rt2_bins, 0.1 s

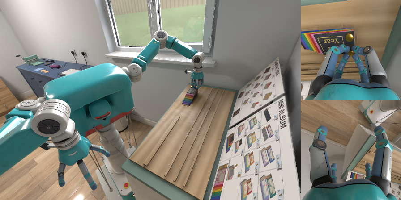R 456 -163 208, -1 -1 -100, 0 100 -1, 126, tips 0 -73 123, 72 0 123, 0 72 123, -72 0 123. L 245 664 68, 0 0 -100, -86 50 0, 10, tips 0 12 123, 11 0 122, 0 -11 123, -12 0 122. Base. Camera 814 -109 611, -70 44 -56, 60 79 -13

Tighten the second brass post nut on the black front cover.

0 128 128 128 128 128 128 0 128 128 128 128 128 128 128 128 128 128 128 128 128 128 128 128 128 84 255 128 128 128 128 128 128 128 128 128 128 128 128 128 128 128
